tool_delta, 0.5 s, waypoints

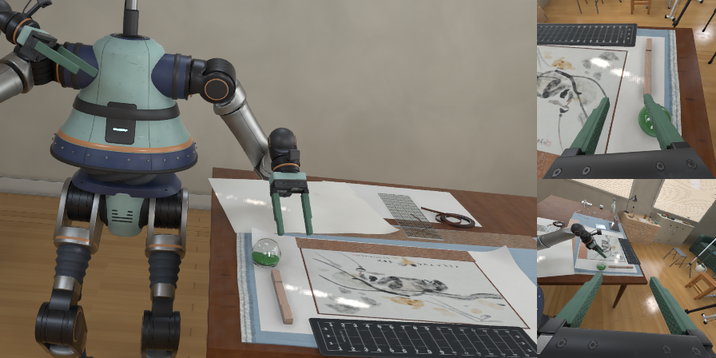R -364 262 1396, 89 38 -26, -19 -21 -96, 80. L 130 572 1400, 21 72 -67, -96 0 -30, 58. Camera 669, 4 31 95, 99 -12 0

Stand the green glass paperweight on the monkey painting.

R500500500 L486554474496500504522
